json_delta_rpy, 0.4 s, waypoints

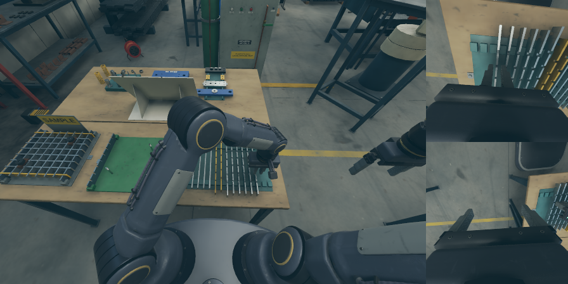R 294 -489 259, 0 0 -100, 0 100 0, 110. L 379 -184 72, 1 0 -100, 0 100 0, 17. Base. Camera 46 0 722, 60 2 -80, 3 -100 0

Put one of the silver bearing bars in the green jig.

{"right": {"position": {"x": 0.3, "y": 0.0, "z": -0.1}, "rotation": {"roll": -0.1, "pitch": 0.0, "yaw": 0.0}}, "left": {"position": {"x": 65.6, "y": 0.4, "z": -38.2}, "rotation": {"roll": 0.0, "pitch": 0.5, "yaw": -0.1}}, "base": {"forward": 0.1, "left": -0.1, "turn_left": 0.0}}
